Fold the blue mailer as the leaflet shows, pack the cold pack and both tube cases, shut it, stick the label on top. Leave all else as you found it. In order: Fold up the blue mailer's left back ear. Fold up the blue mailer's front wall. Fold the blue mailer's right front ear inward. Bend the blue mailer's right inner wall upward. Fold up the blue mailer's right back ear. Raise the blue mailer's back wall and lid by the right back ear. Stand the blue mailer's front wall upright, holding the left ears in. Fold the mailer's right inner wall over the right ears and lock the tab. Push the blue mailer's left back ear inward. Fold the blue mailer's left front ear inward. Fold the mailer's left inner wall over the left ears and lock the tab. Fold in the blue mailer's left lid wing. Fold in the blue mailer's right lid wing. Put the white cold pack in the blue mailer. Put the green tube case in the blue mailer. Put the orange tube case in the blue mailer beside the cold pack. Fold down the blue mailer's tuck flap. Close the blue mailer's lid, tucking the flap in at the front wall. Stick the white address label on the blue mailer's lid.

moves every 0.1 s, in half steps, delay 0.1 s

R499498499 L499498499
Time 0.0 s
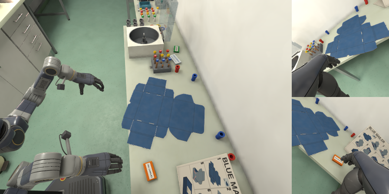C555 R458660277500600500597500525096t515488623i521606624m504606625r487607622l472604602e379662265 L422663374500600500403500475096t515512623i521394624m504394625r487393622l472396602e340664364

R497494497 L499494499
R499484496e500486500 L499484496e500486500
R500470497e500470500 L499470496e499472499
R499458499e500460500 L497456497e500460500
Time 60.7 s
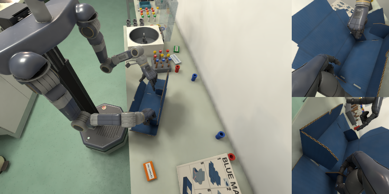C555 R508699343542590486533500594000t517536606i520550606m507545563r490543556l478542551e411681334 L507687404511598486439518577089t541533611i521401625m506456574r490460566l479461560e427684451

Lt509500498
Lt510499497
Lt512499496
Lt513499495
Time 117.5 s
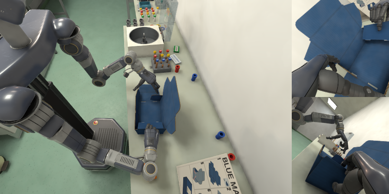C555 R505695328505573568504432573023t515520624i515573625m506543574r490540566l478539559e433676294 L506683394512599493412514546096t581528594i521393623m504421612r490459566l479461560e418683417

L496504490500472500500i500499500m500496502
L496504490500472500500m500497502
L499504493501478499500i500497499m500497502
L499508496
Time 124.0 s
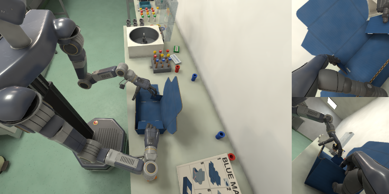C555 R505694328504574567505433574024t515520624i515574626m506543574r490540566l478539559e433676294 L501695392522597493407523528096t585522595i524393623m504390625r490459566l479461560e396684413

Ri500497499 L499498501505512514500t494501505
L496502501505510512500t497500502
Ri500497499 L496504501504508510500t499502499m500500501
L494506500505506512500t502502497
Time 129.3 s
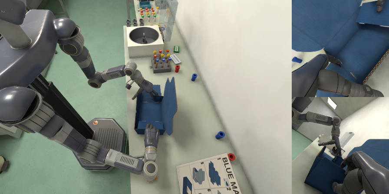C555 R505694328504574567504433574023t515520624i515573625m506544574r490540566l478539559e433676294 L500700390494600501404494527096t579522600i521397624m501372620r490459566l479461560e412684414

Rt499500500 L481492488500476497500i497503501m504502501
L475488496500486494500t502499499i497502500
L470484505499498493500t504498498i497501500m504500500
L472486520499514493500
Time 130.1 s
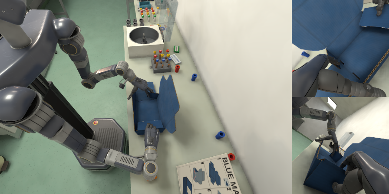C555 R505694328504574567505433574023t515520624i515573625m506544574r490540566l478539559e433676294 L492696393501600499403501523096t584522596i518399625m501375621r490459566l479461560e402685414

Lt501499499i497502500
L497500500t502502496i504498499m503502500
Lt503505493i505496499
hold
Lt499504497i501498499m502500500
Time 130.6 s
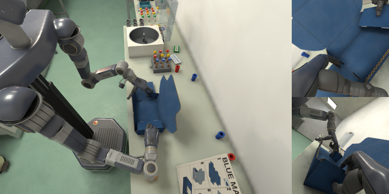C555 R505694328504574567504433574023t515520624i515573625m506543575r490540566l478539559e433676294 L492696392501600499403501523096t586523592i522398625m501376621r490459566l479461560e402685414

Lt498502501i501501500m501499500
Rm501500500 Li501502500
Lt499500501i502501500m502499499
hold
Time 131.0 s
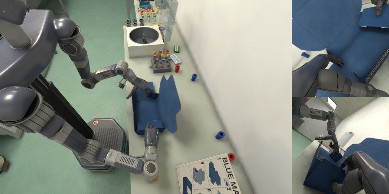C555 R505694328504574567504433574023t515520624i515573625m506543574r490540566l478539559e433676294 L492696392501600500403501524096t586526591i524398625m502376621r490459566l479461560e401685413

Li503496499m503502500
hold
Li503498499
Ri500499500 Li502501500m501500500
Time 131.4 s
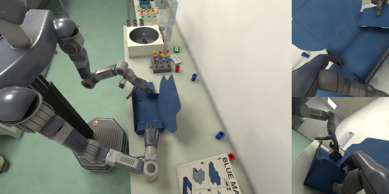C555 R505694328504574567504433574023t515520624i515573625m507543574r490540566l478539559e433676294 L492696392501600500403501524096t585527590i528395624m504377621r490459566l479461560e401685413

Rm499500500 Li502502500m501499499
Li503498499m502501500
hold
Li503497499m502501500
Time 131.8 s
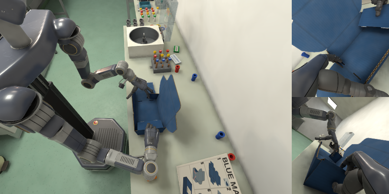C555 R505694328504574567504433574023t515520624i515574625m506544574r490540566l478539559e433676294 L492696392501600500403501524096t585527590i531395623m505378621r490459566l479461560e402685414

Li502499499m502501500
hold
hold
Ri500498500
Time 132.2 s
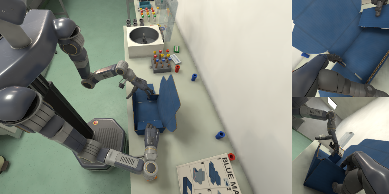C555 R505694328504574567505433574024t515520624i515574626m506544574r490540566l478539559e433676294 L492696392502600500403502524096t585527590i533394622m506380621r490459566l479461560e402685414

hold
L499494496500492500500
L496490490500484500500
L496488487500480500500t499500501
Ri500497499 L496486487499480499500
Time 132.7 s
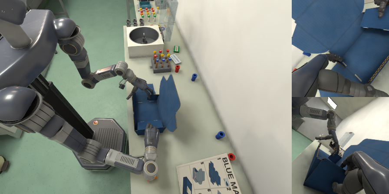C555 R505694328504574567505433574024t515520624i515574626m506543574r490540566l478539559e433676294 L492695391501600500401501516096t585527590i533394622m507380621r490459566l479461560e403685414

L498482491500488497500t499500501
L497478497t499500502
L499476501500500497500t498501502
L499476501500502497500t497501502
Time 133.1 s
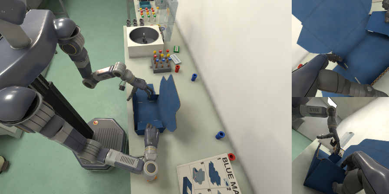C555 R505694328504574567505433574023t515520624i515574625m506543574r490540566l478539559e433676294 L492691390503600500400503508096t584527592i533394622m507380621r490459566l479461560e404685414

Rm501500500 L499476501500502497500
L499476501499502499500
L499484501499502499500
hold
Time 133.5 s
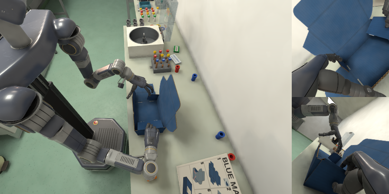C555 R505694328504574567505433574023t515520624i515574625m507543574r490540566l478539559e433676294 L492686390505600500401505510096t581528594i533394622m507380621r490459566l479461560e407685414

hold
Rm499500500 L506502495496514501500
Ri500497500 L512502489491528502500
L516500488490532501500
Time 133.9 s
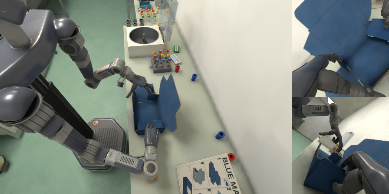C555 R505694328504574567505433574023t515520624i515574625m506543574r490540566l478539559e433676294 L493686389504600497402505517096t581528594i533394622m507380621r490459566l479461560e409685414

L518502490490532501500
L518502490489534502500
L516504488489534502500
L519508488487530504500
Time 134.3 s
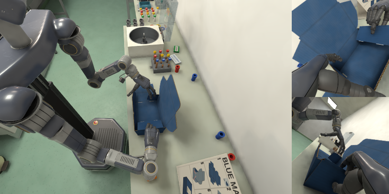C555 R505694328504574567505433574023t515520624i515574625m506543574r490540566l478539559e433676294 L497686386501599488409506541096t581528594i533394622m507380621r490459566l479461560e415684415

L519514491486526505500
L519522494485522508500
L516528497485518508500
L510528499490512506500
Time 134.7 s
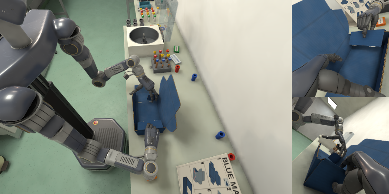C555 R505694328504574567505433574023t515520624i515574625m506543574r490540566l478539559e433676294 L501690383493597479419507558096t581528594i533394622m507380621r490459566l479461560e420683416

L503528500496506504500
L494522500497502503500
L487516498
L482518498499500501500
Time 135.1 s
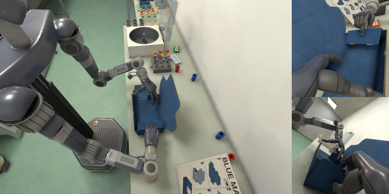C555 R505694328504574567504433574023t515520624i515574625m506543574r490540566l478539559e433676294 L502695383489596475421507561096t581528594i533394622m507380621r490459566l479461560e419683416

L482520498
L484522501500500500500
L487522501503500497500
hold
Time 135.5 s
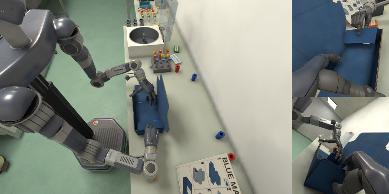C555 R505694328504574567505433574023t515520624i515574625m506543574r490540566l478539559e433676294 L499697383493596475421510561096t581528594i533394622m507380621r490460566l479461560e414684415

L494516500501500504500
hold
hold
L496516501503498500500
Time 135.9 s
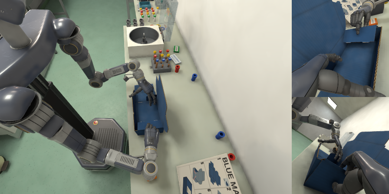C555 R505694328504574567505433574023t515520624i515574625m506543574r490540566l478539559e433676294 L499697383495597476422511561096t581528594i533394622m507380621r490459566l479461560e414684415

L496518501507496496500
L496520498509492495500
L497520497509486495500
L500520497510482494500t502498500
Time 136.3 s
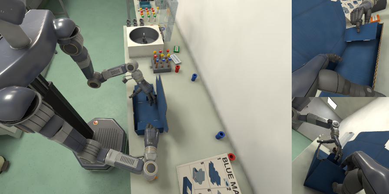C555 R505694328504574567504433574023t515520624i515574625m506543574r490540566l478539559e433676294 L499698383502598481420513558096t583529591i533394622m507380621r490459566l479461560e409685414

L500522497512482492500t502497500
L502522496512482489500t503497501
Ri500497500 L502522496511482488500t501496503
L500520497508488491500t498497506
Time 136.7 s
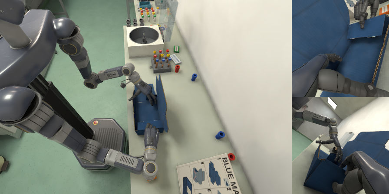C555 R505694328504574567505433574023t515520624i515573625m506543574r490540566l478539559e433676294 L500699383510599489414514549096t593524584i533394622m507380621r490459566l479461560e404685414

Rt500500501i500497500 Lt492501509
hold
hold
Rt500501500
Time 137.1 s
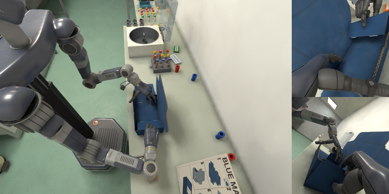C555 R505694328504574567504433574024t515519625i515573626m506543574r490540566l478539559e433676294 L500699383511599490413514547096t595521585i533394622m507380621r490459566l479461560e404685414

Lt499500501
hold
Ri500498499
Rt500501499
hold
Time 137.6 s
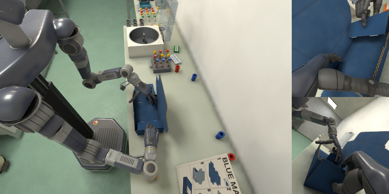C555 R505694328504574567505433574023t515520625i515573625m506543574r490540566l478539559e433676294 L500699383512599491413515547096t597522580i533394622m507380621r490459566l479461560e403685414

hold
hold
Rt500502500
Rm501500501
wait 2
Ri501499500m500501501 L499514499496500501500
L499510499488502505500
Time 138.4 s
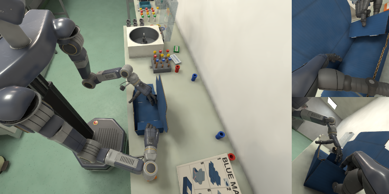C555 R505694328504574567504433574023t515520624i515573625m507543574r490540566l478539559e433676294 L500699383512599489413516547096t596522581i533394622m507380621r490459566l479461560e403685414

L499510499491502505500t498500503
Rm499500501 L499512501497500503500t500501499
Ri500498500 L499512501
hold
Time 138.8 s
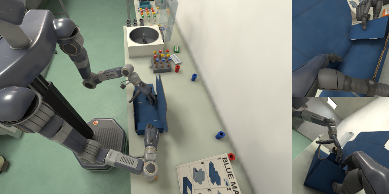C555 R505694328504574567505433574023t515521624i515574625m506544575r490540566l478539559e433676294 L500699382511598485414517547096t596522582i533394622m507380621r490460565l479461560e404685413

Rt501500500
Ri500498500 Lt496495509
Lt496493510
Lt497494508
Lt497497505
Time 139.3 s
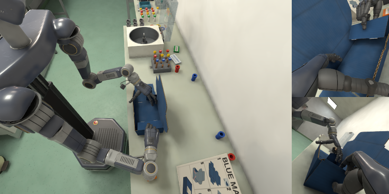C555 R505694328504574567505433574023t515520624i515574625m506544575r490540566l478539559e433676294 L500699382511598485414517547096t595520585i533394622m507380621r490459565l479461560e404685413

Rm501500500 Lt497499504
hold
Rt500500501
Ri500499500
Rm499500500
Rt500501500i500499500
Ri499498500
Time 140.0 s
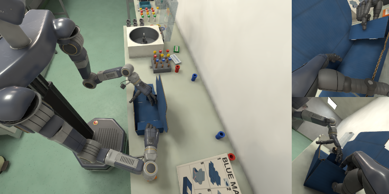C555 R505694328504574567504433574024t515520625i515574626m506544575r490540566l478539559e433676294 L500699382510598485413516547096t595519586i533394622m507380621r490459565l479461560e404685414

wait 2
Rt500501499 Lt492493513
Lt492491514
hold
Lt494494510
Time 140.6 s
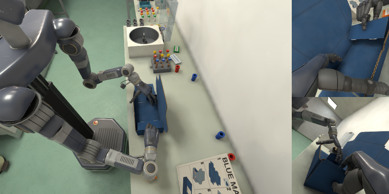C555 R505694328504574567504433574023t515520624i514573626m506543574r490540566l478539559e433676294 L500699382509598484413515547096t593516590i533394622m507380621r490459566l479461560e405685414

Ri501499500 Lt494496508r500500501
Lt494498507
hold
hold
Ri500498499
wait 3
Rt499500500 Lt492493511
Rm501500500 Lt492484513
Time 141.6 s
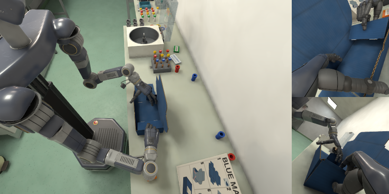C555 R505694328504574567505433574023t515520624i515573625m506543574r490540566l478539559e433676294 L500699382509598484413515547096t593516591i533394622m507380621r490460566l479461560e405685414

hold
Ri499499500 Lt491488512
Lt491490511
Rt500501500
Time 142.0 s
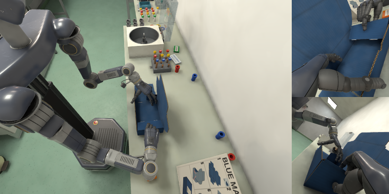C555 R505694328504574567505433574024t514520624i515574625m507543574r490540566l478539559e433676294 L500698382508598483413515548096t593508593i533394622m507380621r490459566l479461560e406685414

Lt492493510
Rm499501500
hold
Rt501501500i501498500
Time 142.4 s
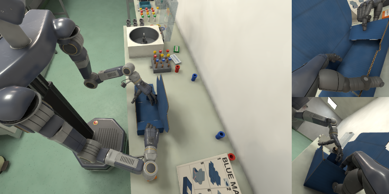C555 R505694328504574567504433574024t515520624i514574625m506544574r490540566l478539559e433676294 L500698382507598483413515548096t592506594i533394622m507380621r490459566l479461560e406685414

Rm500500501
hold
Lt486504512
Lt485506512
Lt485505512
Ri500498500 Lt485500513
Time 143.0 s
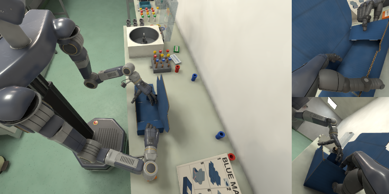C555 R505694328504574567505433574024t515520624i515574625m506544574r490540566l478539559e433676294 L499699382507598483413514548096t588512596i533394622m507380621r490459566l479461560e405685414

Lt488494511
Rt499500500m499500501 Lt491492509
Lt491491508
Ri500497500 Lt492495506
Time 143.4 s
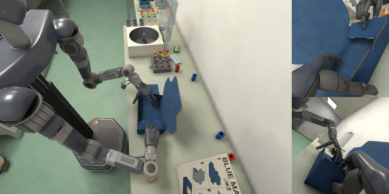C555 R505694328504574567505433574024t515520624i515574625m506544574r490540566l478539559e433676294 L500700382509598485413515547096t574509609i533394622m507380621r490459566l479461560e404685413

Rm500500501 Lt493500503
Lt497508499
Lt499513495
Lt501516493
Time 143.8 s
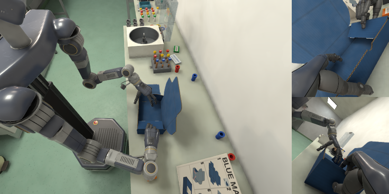C555 R505694328504574567505433574023t515520624i515574626m506544575r490540566l478539559e433676294 L500700382509598485413515547096t567508613i533394622m507380621r490459566l479461560e404685413

Lt500513493
Rm501500501 Lt501506497
Lt499498501
Ri500496499 L497502500497500500500
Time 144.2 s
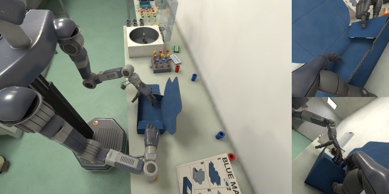C555 R505694328504574567505433574023t515520624i515574626m506543575r490540566l478539559e433676294 L500701382509598485413515547096t569524606i533394622m507380621r490459566l479461560e403685413

Lt498498501
L497504500499500501500
Rt501500500m499500500
hold
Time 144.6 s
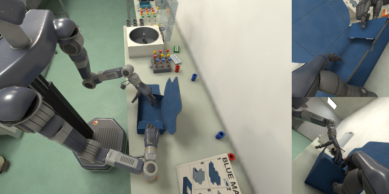C555 R505694328504574567505433574023t514520624i515574625m507543575r490540566l478539559e433676294 L499701382508598484413515547096t569521606i533394622m507380621r490459566l479461560e403685413

hold
Ri501497500 L484500503
L474494504
L481478503t500500501
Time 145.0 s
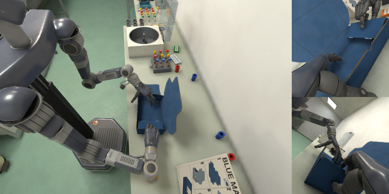C555 R505694328504574567504433574023t515520624i515574625m506543574r490540566l478539559e433676294 L497701382508598484413515547096t567521606i533394622m507380621r490459566l479461560e402685413

L497462500500502500500t502500500
L520462501500510503500
L537470505501518507500
L549476507501524510500
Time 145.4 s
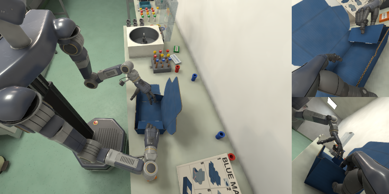C555 R505694328504574567505433574023t515520624i515574626m506543574r490540566l478539559e433676294 L500693383505599484416513553096t569521607i533394622m507380621r490459566l479461560e411684414

L552482507501526510500e599482524
Rm501500500 L532488506500516506500
L508496503
L497498500500500500500
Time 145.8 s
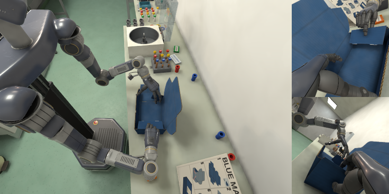C555 R505694328504574567504433574023t515520624i515574626m507543574r490540566l478539559e433677294 L507691384498599484423509563096t569521607i533394622m507380621r490459566l479461560e425682418

hold
hold
Ri500496499 Lt500508495
Rm499500500 Lt504509491
Lt506507491
